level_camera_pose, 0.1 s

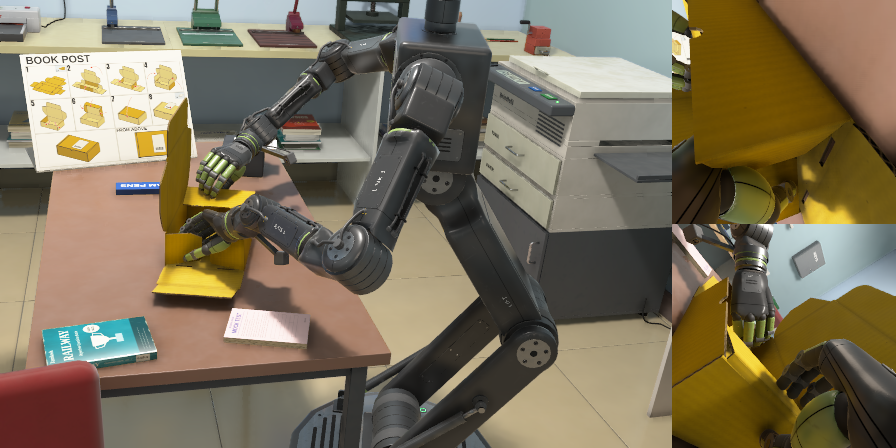R -219 691 1673, -45 77 -46, -9 -55 -83, 40, tips 15 20 124, 20 76 125, 4 74 125, -13 71 121, -28 73 109. L -242 745 1467, -77 63 -10, 7 -6 -100, 0, tips 14 -45 122, 16 -57 125, 5 -55 124, -13 -50 121, -28 -54 109. Base. Camera 762, 3 40 91, 100 -8 0
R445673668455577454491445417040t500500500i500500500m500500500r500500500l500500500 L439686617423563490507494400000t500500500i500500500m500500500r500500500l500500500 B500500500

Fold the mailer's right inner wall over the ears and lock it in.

R444675668455582465494458409022t500506499i501497500m500498499r500499500 L439689616420559490508493401000t506472484i504519492m500507496r500502499
